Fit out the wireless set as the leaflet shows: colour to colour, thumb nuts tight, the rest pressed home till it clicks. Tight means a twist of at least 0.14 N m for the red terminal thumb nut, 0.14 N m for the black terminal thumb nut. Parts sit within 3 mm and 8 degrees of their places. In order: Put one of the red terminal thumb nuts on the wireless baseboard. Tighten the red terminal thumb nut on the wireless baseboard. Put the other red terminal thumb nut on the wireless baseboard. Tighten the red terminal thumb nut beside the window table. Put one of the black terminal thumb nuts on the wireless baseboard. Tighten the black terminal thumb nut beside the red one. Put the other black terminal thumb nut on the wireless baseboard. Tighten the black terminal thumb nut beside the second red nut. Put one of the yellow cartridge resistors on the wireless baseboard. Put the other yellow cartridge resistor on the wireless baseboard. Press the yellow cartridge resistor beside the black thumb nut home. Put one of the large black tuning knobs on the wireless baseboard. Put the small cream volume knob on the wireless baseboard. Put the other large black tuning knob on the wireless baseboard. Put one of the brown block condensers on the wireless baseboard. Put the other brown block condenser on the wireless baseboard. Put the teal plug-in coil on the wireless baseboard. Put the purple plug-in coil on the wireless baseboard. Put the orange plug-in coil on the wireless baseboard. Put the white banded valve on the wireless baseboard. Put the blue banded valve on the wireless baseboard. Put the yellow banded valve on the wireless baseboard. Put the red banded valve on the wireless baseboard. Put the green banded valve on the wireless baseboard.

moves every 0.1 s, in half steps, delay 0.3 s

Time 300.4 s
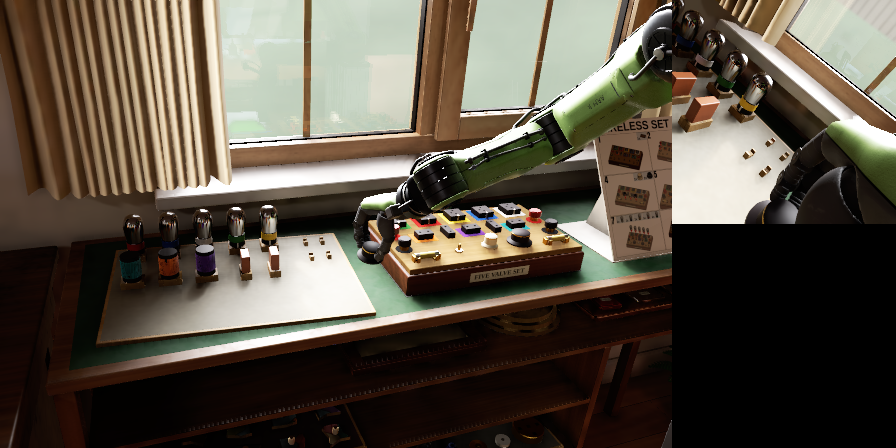C525 R520619484489598516446480582029t515524624i523568626m506569625r490543556e600569498

R500452500e498456501
R501454502e500456500
R501456502e500456500
R500454500e500456500
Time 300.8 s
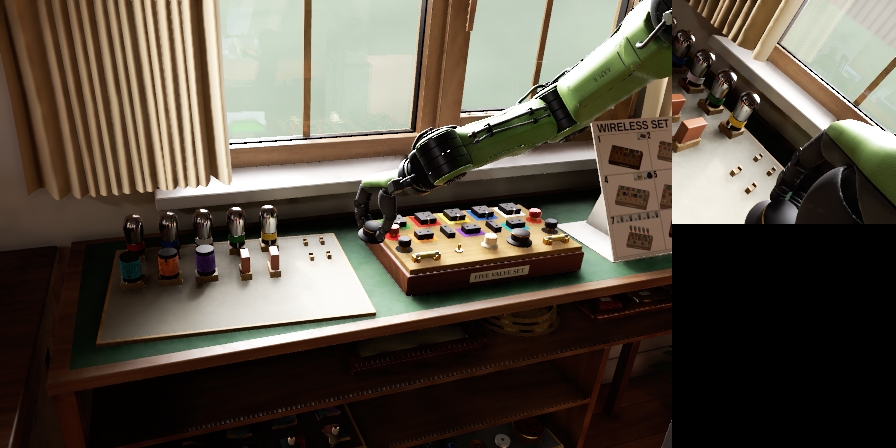C525 R520609484489598516446480582029t515524624i523568626m506569625r490543556e600559498

R500454500e500456500
R500454500e500456500
R501460502e502458499
R500468500e503462498
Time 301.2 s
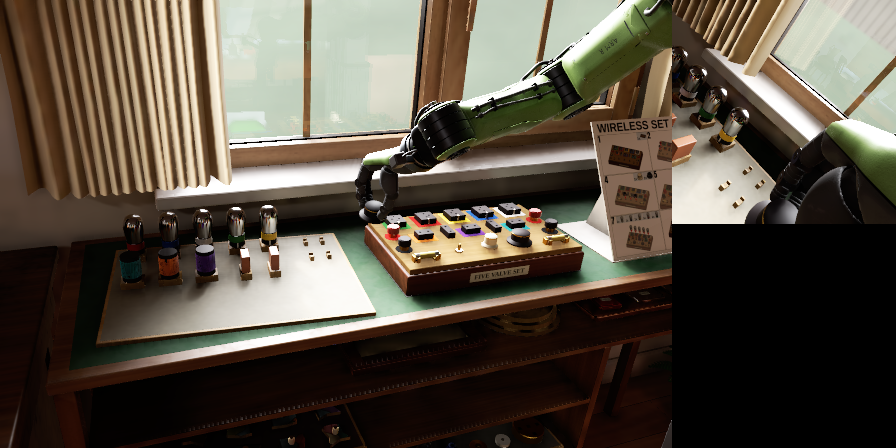C525 R520599484489598516446480582029t515524624i523568626m506569625r490543556e600549498

R500482500e502478499
hold
hold
hold
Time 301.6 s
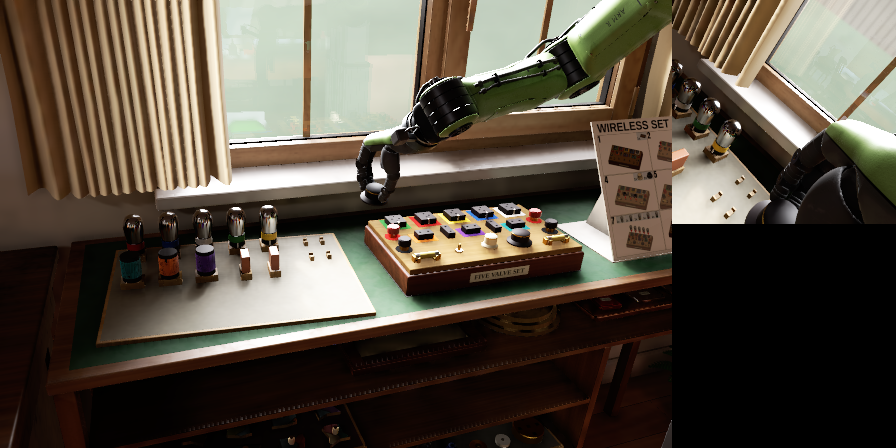C525 R520591484489598516446481582029t515524624i523568626m506569625r490543556e600539498

hold
R514498503502500499500
R532500508503500498500
R552504514505502497500
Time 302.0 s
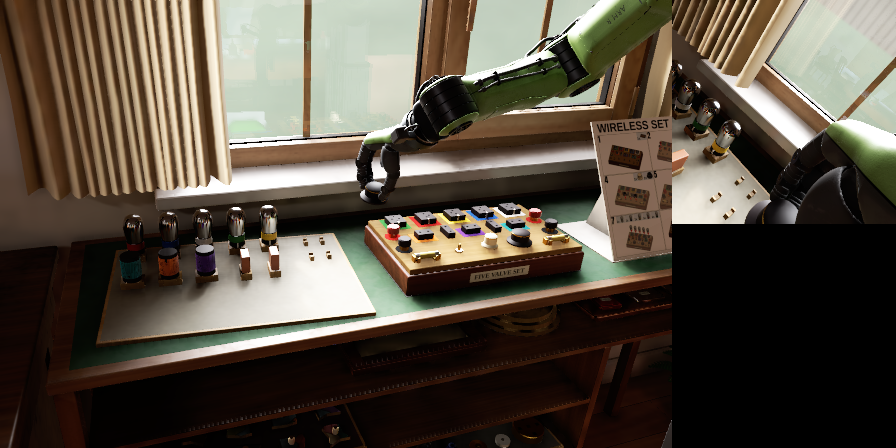C525 R520591485489598516446481582029t515524624i523568626m506569625r490543556e600539498

R568508520506502494500
R582514523506502491500
R587520524503504491500
R585530524501504490500
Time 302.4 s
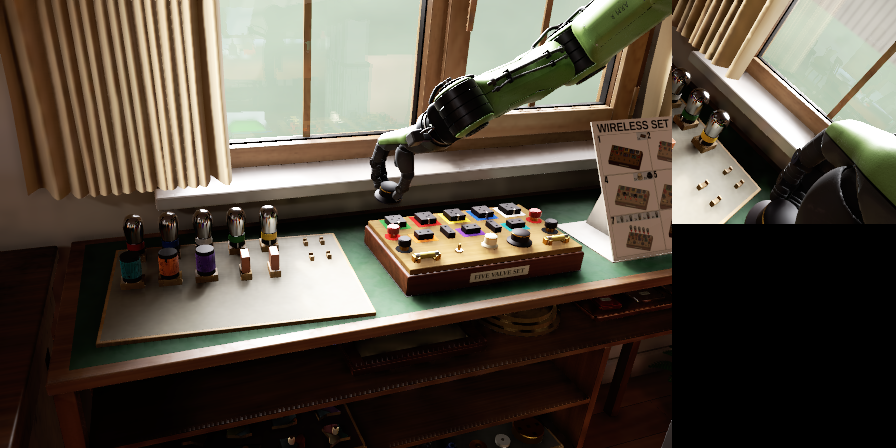C525 R528592487491598519446480582029t515524624i523568626m506569625r490543556e603534501

R583538525496506491500
R577548524490508495500
R569558522484512498500
R557568518478514503500
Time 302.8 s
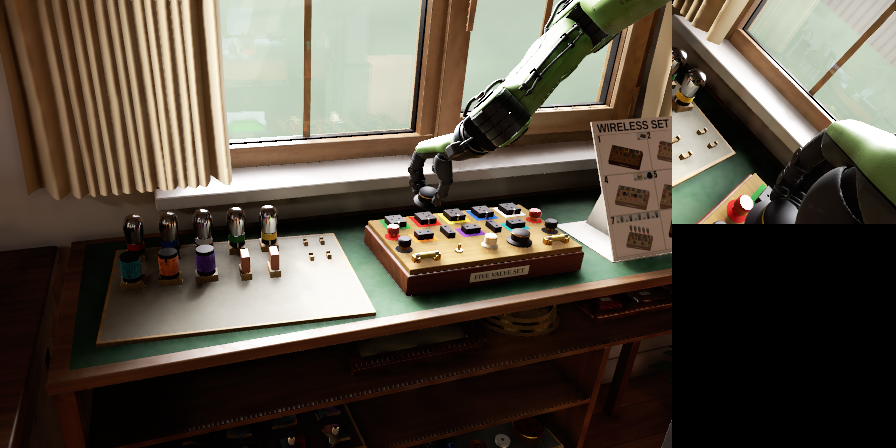C525 R547597493498598521447481582029t515524624i523568626m506569625r490543556e608522508

R545570514473514506500
R527556509479512504500
R513538501488508503500
R503518498
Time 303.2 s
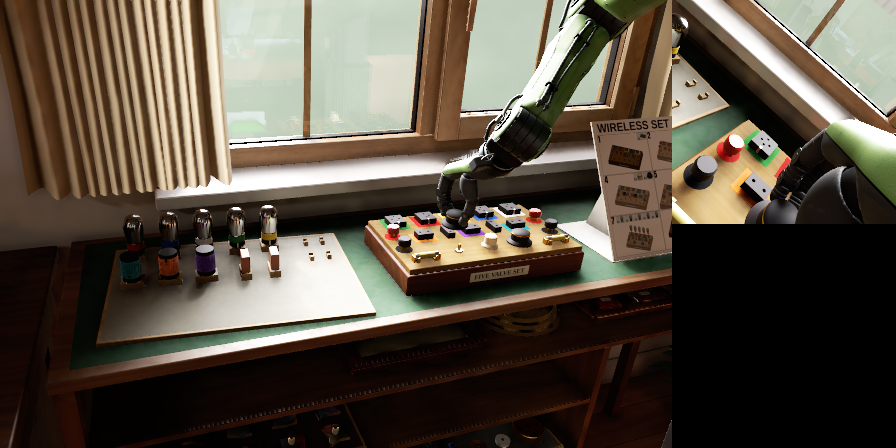C525 R560610497499600507454493589029t515524624i523568626m506569625r490543556e614517510

hold
R500500500
R502500499
R502500499500500500500t500517496i499491497m500492497
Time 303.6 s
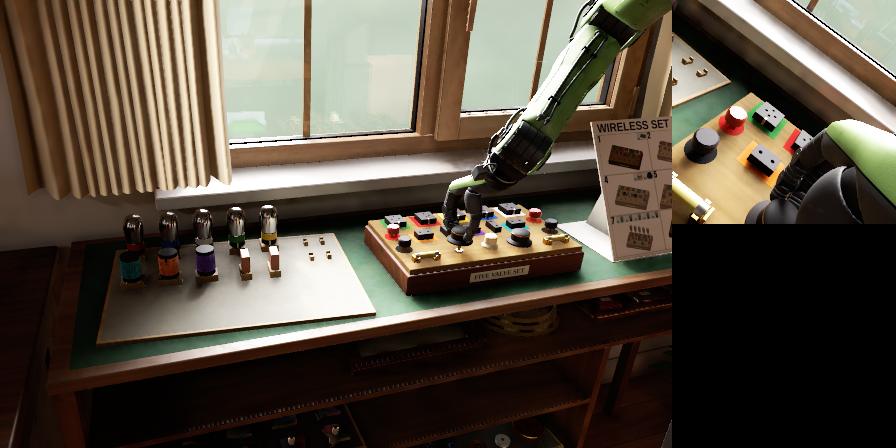C525 R563617498497600499459500591029t515524624i523568626m506569625r490543556e620521509

R501502497502502499500t501524493i499488496m500488496
R501506497t501525493i499487496
R501508497502502499500t502525492m500487495
R500510500500504500500t503525492
R500512500
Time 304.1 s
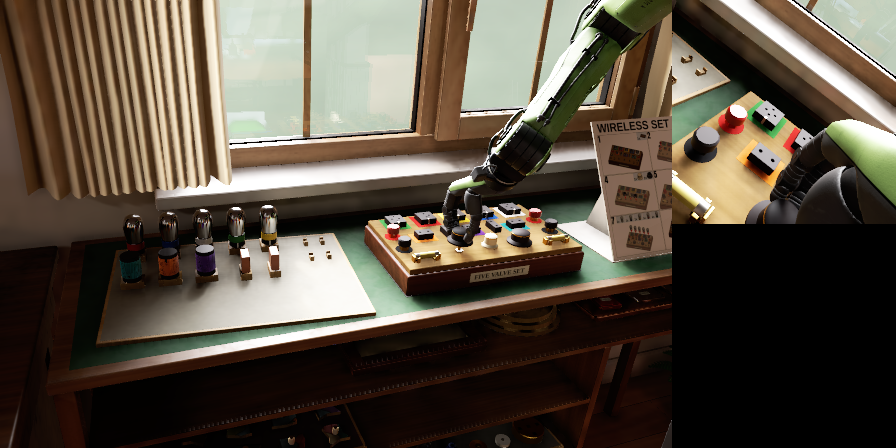C525 R563618497498600500460499591028t514525624i524567625m506569625r490543556e620522508

R500514500499502498500
R500512500499502498500
R500510500
R500508500500502500500
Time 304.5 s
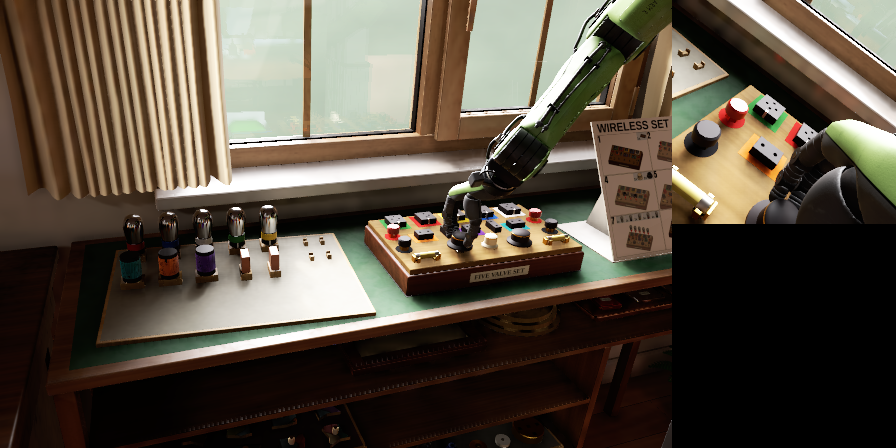C525 R563620497498600499461500592027t514525624i524567625m506569625r490543556e622525506

R500508500
R500508500500502500500
R501508502
Rt504525492
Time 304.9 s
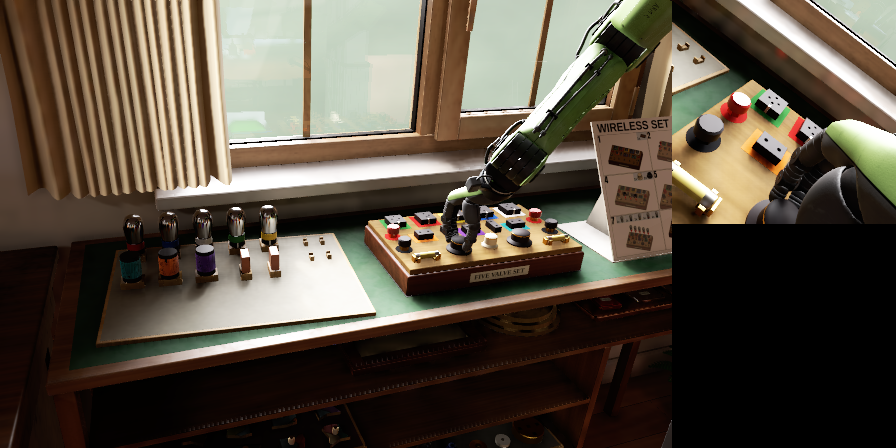C525 R563622497499600499463500593027t514525624i524567625m506569625r490543556e623528504

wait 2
R501504502
R501500502
R501498502
R500498500500500500500
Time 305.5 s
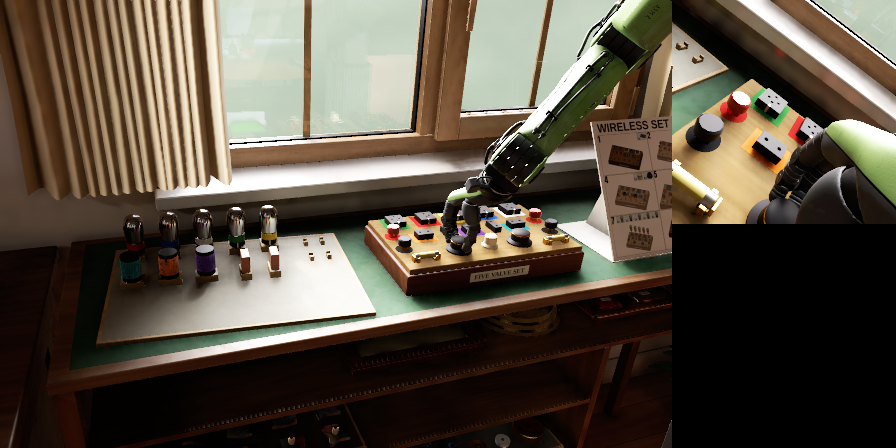C525 R563622497499600499463500593027t514525624i524567625m506569625r490543556e623529504

hold
Rt505526492m499487496
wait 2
Rt502513497i499494498m500493498
Rt499500500i500500501m501500500
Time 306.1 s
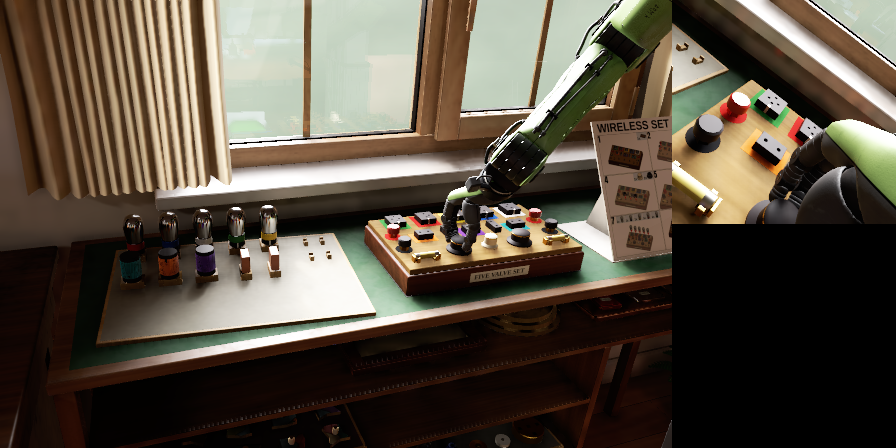C525 R563622497499600499463500593027t514525624i524567625m506569625r490543556e623528504

Rt500499500i500502500m500502500
R500498500t500498500i500503500m500503500
R500486500501498502500t500497500i500504500m500504500
R500474500503496501500t501495500i500505500m500504500r500499502
R499472503506482494500t501496500r500498506
R498478504508468487500t501498500i499503500r500497507
R497482509511458481500r500498506
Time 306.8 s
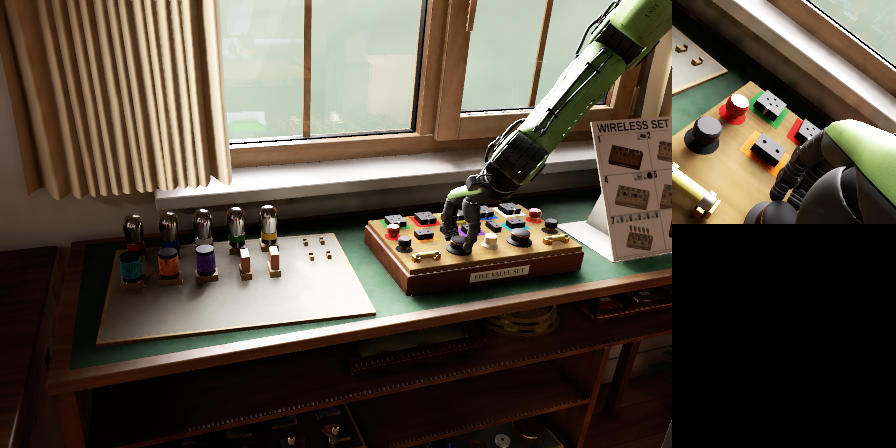C525 R563621497498600500463500593034t514521624i525570625m506572626r490543556e623527505

R495484515515454479500t500506500i499495500m500495500r500499505
R494486520517452475500
R495490525517452475500i500495500m500495500
R495494529517454475500t500504500i500496500m500496500
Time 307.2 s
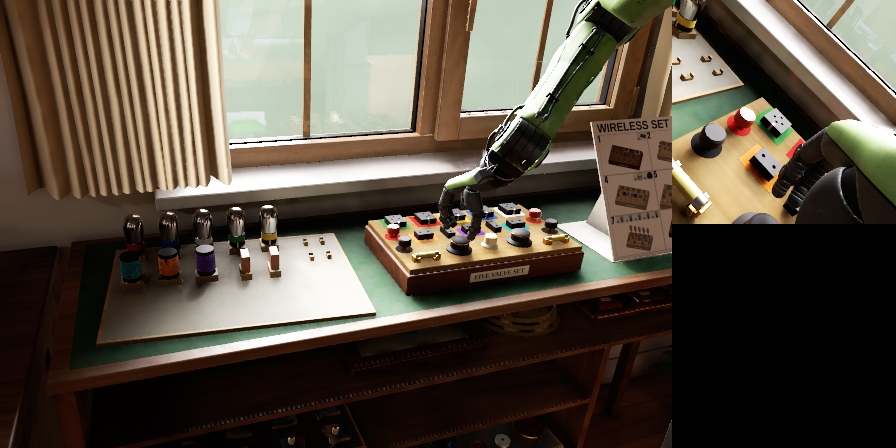C525 R563615499506600506444498583041t515518624i524574625m506575626r490540563e617518510

R495496529515456476500t501505499i500497499m500497499
R496498524513464480500t500502500i500499500m500498500
R498498518509472485500t500506499i500497500m500496499
R499498510506486491500t501514496i499493498m500492497r500500497
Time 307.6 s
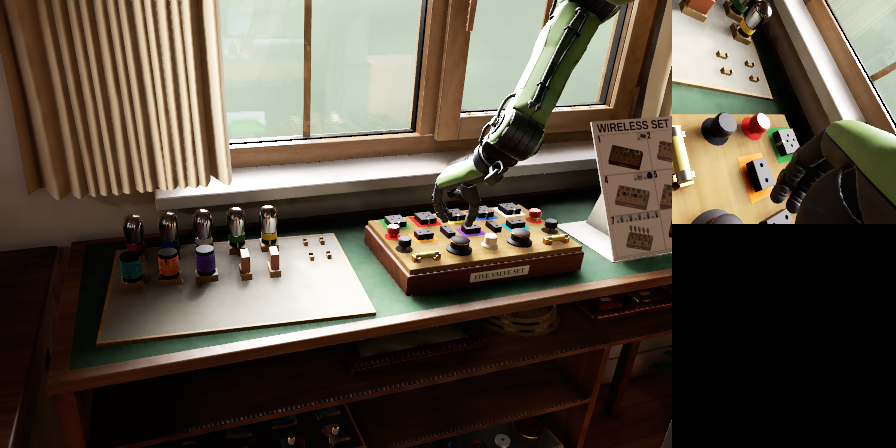C525 R562613505519595524418502557029t515524624i523568625m506569626r490540566e608510513

Rt500499500i500501500m500501500r500501500
R502500499500500500500m500503501r500500501
Ri501504501
R500500500
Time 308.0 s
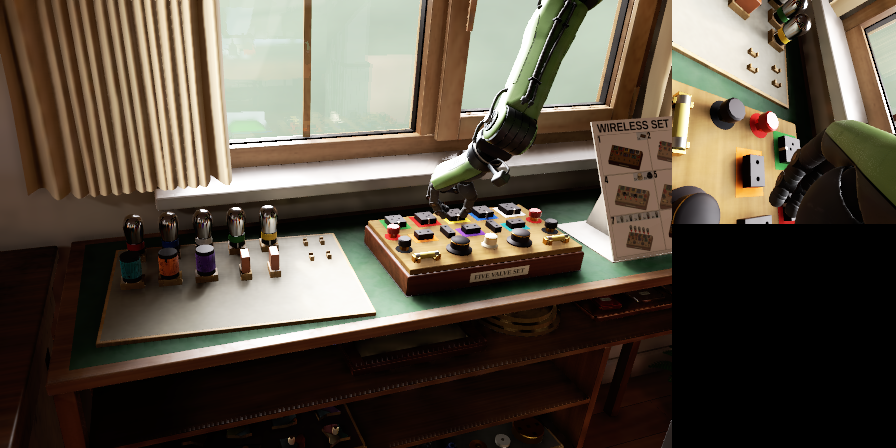C525 R561612510524590535408509539016t515532623i523564625m506564624r490540565e603506514

hold
B505500500
B513500500
B523500500
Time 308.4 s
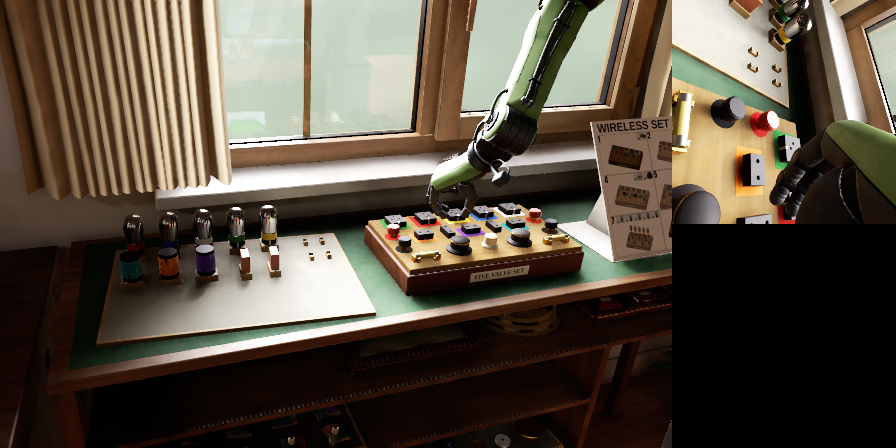C525 R561612510524590535408509539024t515527624i524567625m506567625r490540566e603506514

B532500500
B540500500
B547500500
B554500500
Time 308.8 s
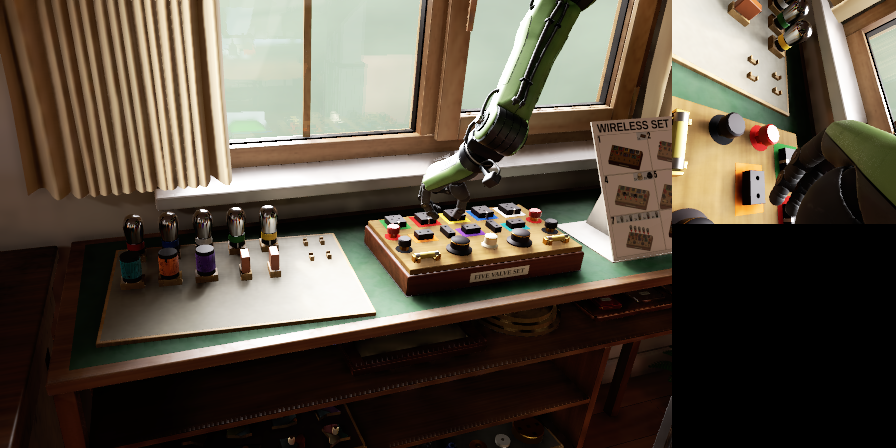C525 R555612508524591535408509539024t515527624i524566625m506567625r490540566e598506512

B559500500
B563500500
B566500500
B569500500
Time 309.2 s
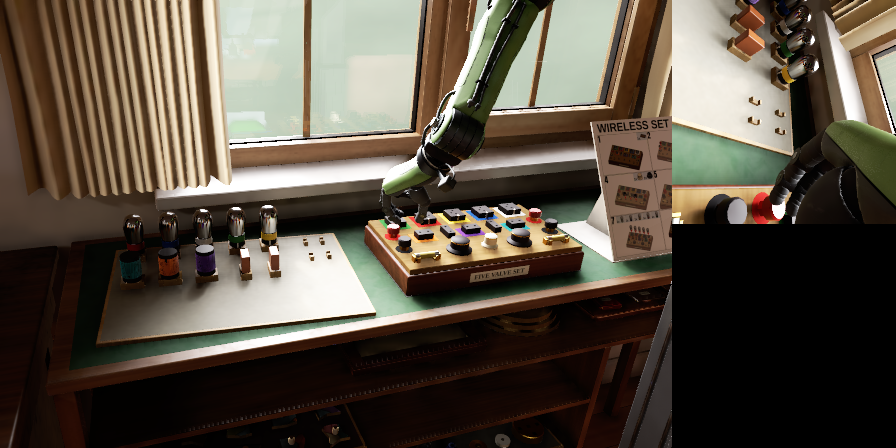C525 R535612501524591535408509539024t515527624i524566625m506567625r490540566e579506506

B570500500
B568500500
B565500499
B562500499
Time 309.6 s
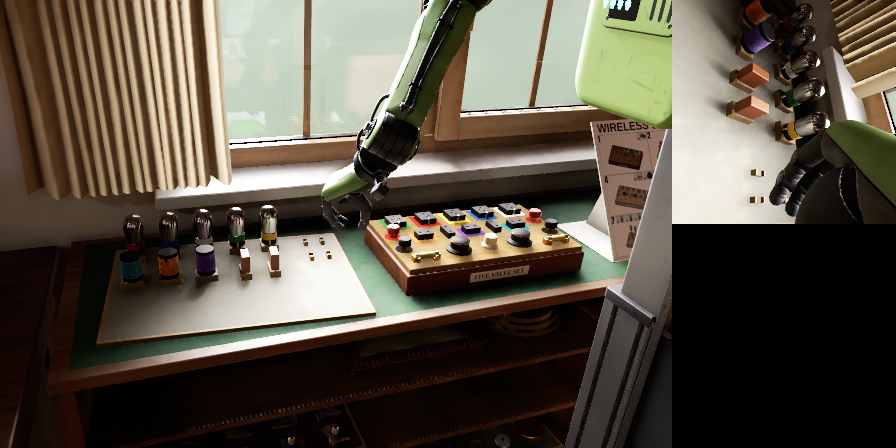C525 R507612491524591535408509539024t515527624i524566625m506567625r490540566e552506496

B558500499
B552500500
B545500500
B537500500
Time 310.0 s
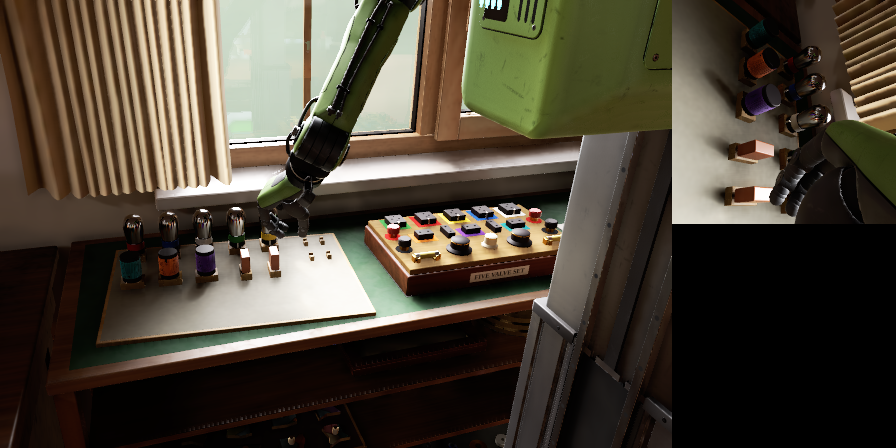C525 R480612482524590535409509539024t515527624i524566625m506567625r490540566e525506487

B529500500
B520500500
B511500500
hold
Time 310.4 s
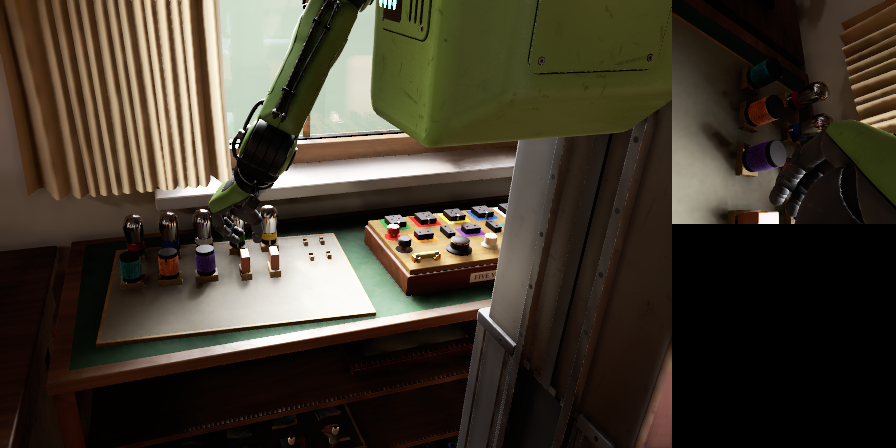C525 R462613476524590535409509539024t515527624i524566625m506567625r490540566e506506481

hold
hold
hold
hold
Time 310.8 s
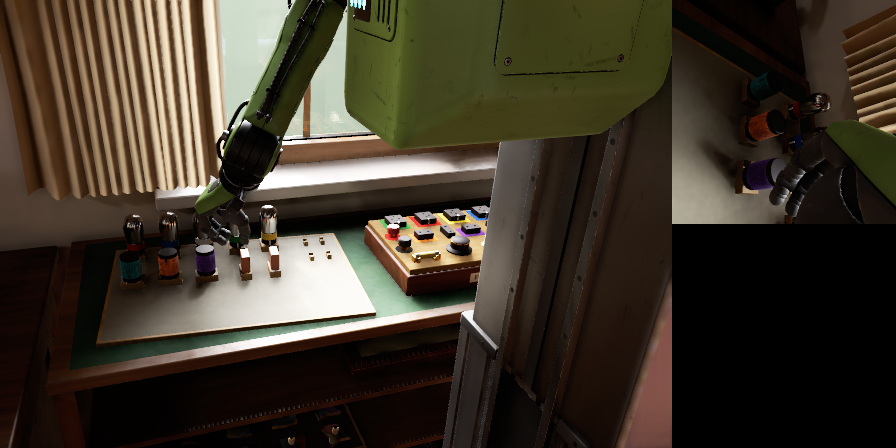C525 R458613475524590535409509539024t515527624i524566625m506567625r490540566e500506479

R497492507508496497500
R497482517517492493500
R495472529528486489500
R488468544534480483500
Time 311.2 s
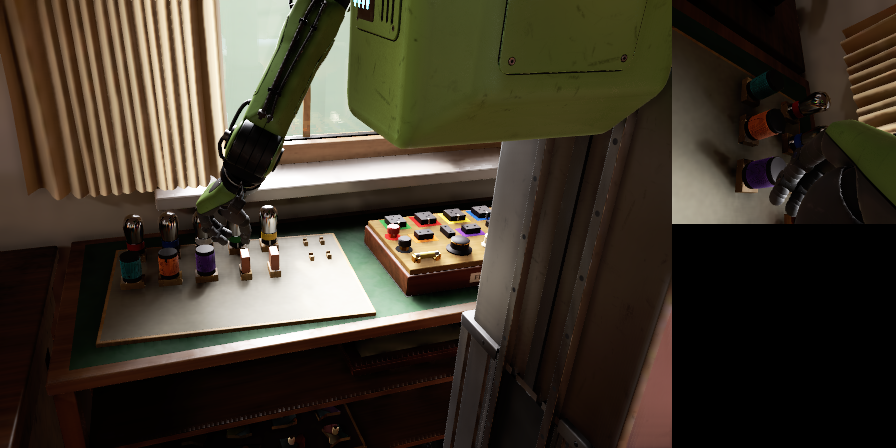C525 R458612475524590536408509539024t515527624i524566625m506567625r490540566e501506479

R470486556524470482500
R450510562510464482500
R444524553491466487500
R450528540478470493500
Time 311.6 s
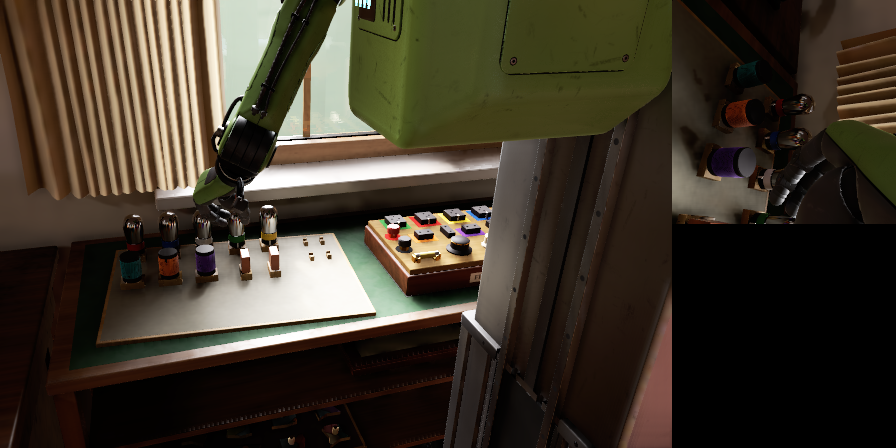C525 R456606484527578556405511529024t515527624i524566625m506567625r490540566e497504479

R459528529472472494500
R473526518468476495500
R489522512463478495500
R505520508462482496500
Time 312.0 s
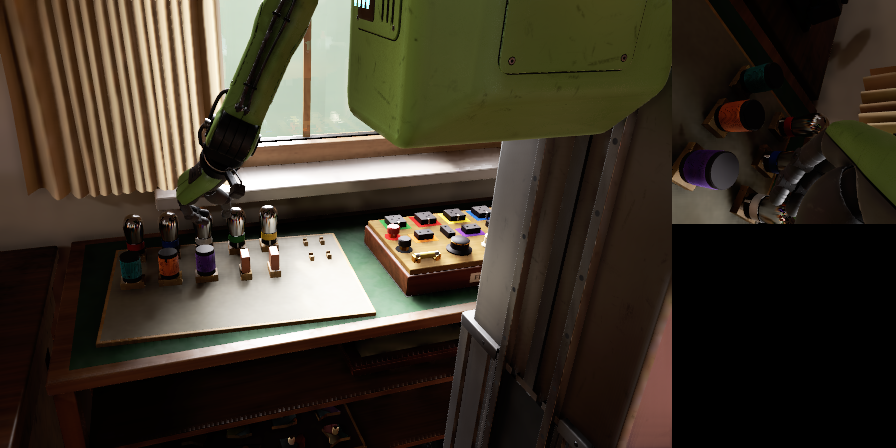C525 R445612495520581556402521504024t515527624i524566625m506567625r490540566e491501479

R524518504462486496500
R538514499462490496500
R544508495461492499500
R547504488460494500500
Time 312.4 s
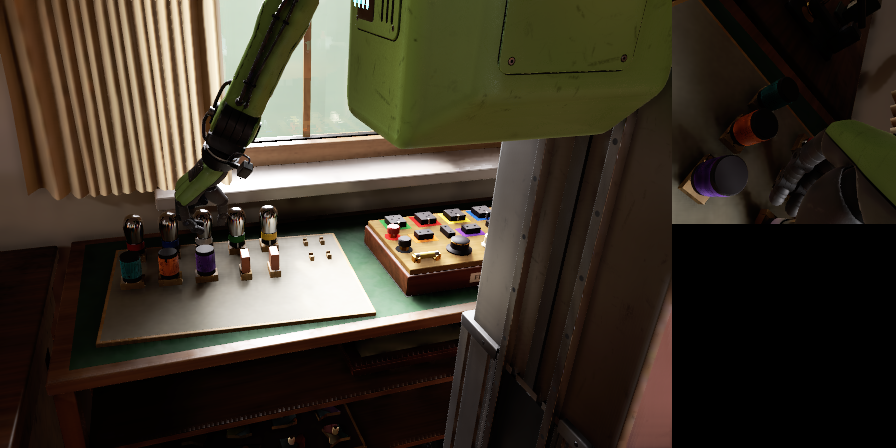C525 R444617497516592535404523483024t515527624i524566625m506567625r490540566e492501479

R547502481460496505500
R543500479463498505500
R535502480473500506500
R525504486483502507500
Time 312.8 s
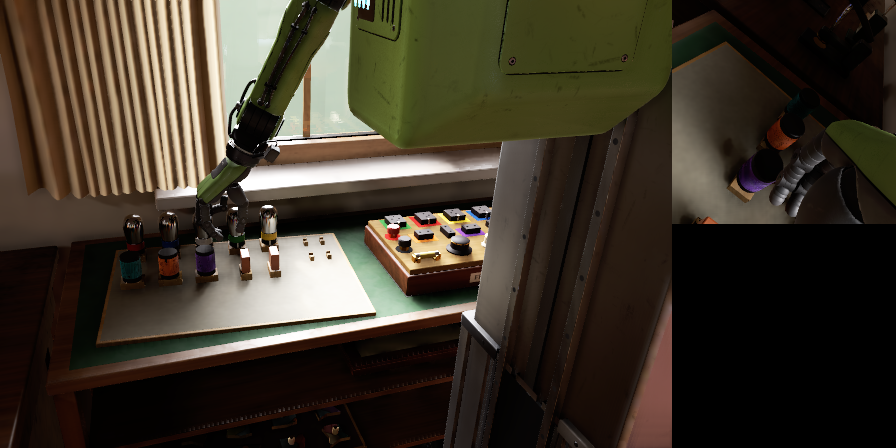C525 R454619494515599508406517471024t515527624i524566625m506567625r490540566e499505479

R512504492
R502502496497500502500
R501500497
hold
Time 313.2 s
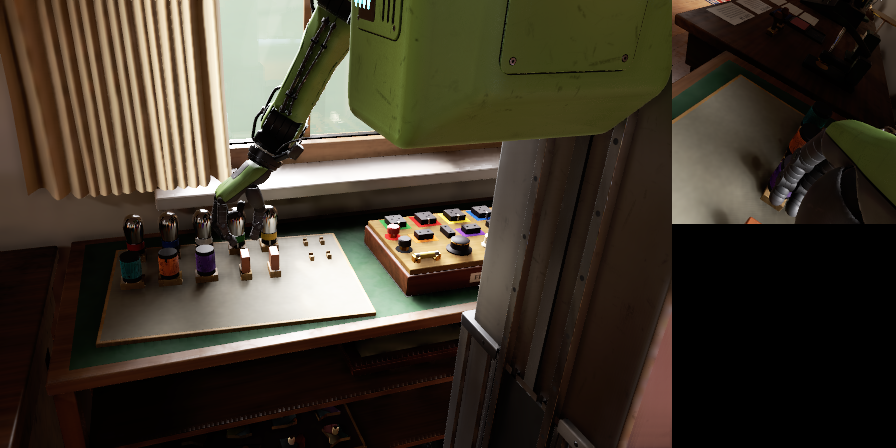C525 R460620490510599490405507469024t515527624i524566625m506567625r490540566e506511478

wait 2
R499512498506504501500
R499526498511506505500
R501536497513508508500
R503540498512508511500t500503500i500497500m500496500
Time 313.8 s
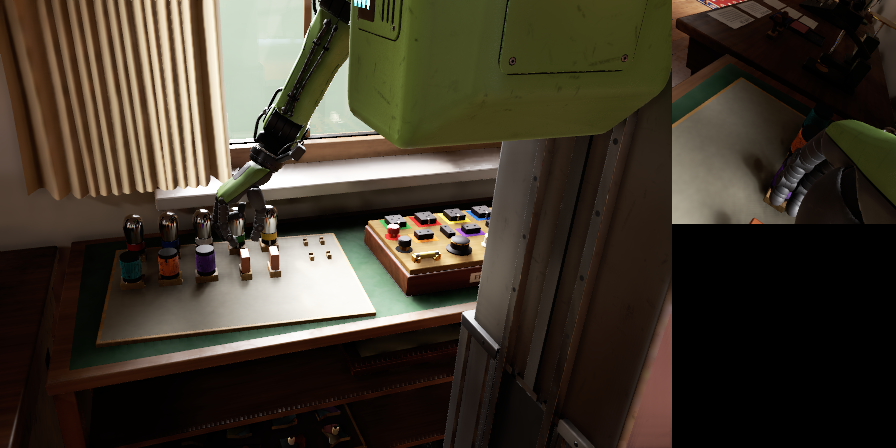C525 R460620490510599489405506469024t515527624i524566625m506567625r490540566e507511478

R503534498509506511500t500511500i500490500m500490500
R502524499506504506500t500504500i500499500m500499500r500500499
R499512498504502502500i500498500m500498500r500501500
Rt500502499i499498499m500498499
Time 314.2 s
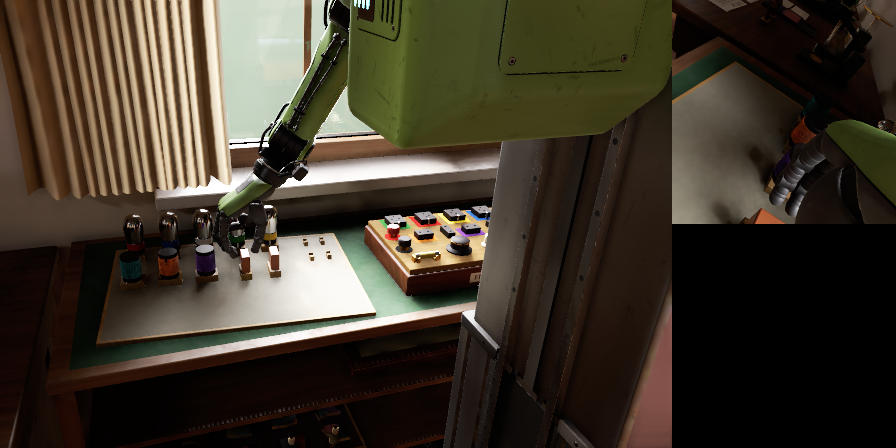C525 R460627490504600497403503475023t515527624i524566625m506566625r490540566e512518476

Rt501508498i499494499m500494499r500500498
Rt501513496i499493498m500493497r500500497
Rt501514496
Ri499494498r500500497
